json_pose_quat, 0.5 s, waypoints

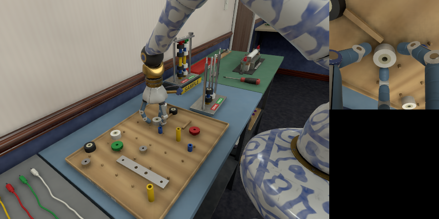R 569 -29 804, 0 0 -100, -18 98 0, 46, tips 0 -31 147, 27 16 147, -27 15 147. Base. Camera 184 442 1220, 50 -69 -52, -82 -57 -4
{"arm": {"position": [0.569, -0.029, 0.804], "rotation": [0.001, 0.091, -0.996, -0.001], "gripper": 0.046, "thumb": [0.000, -0.031, 0.147], "index": [0.027, 0.016, 0.147], "middle": [-0.027, 0.015, 0.147]}, "base": [0.000, 0.000, 0.000]}

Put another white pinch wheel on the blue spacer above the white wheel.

{"arm": {"gripper": 0.018, "thumb": [0.000, -0.021, 0.147], "index": [0.018, 0.010, 0.147], "middle": [-0.017, 0.010, 0.147]}}
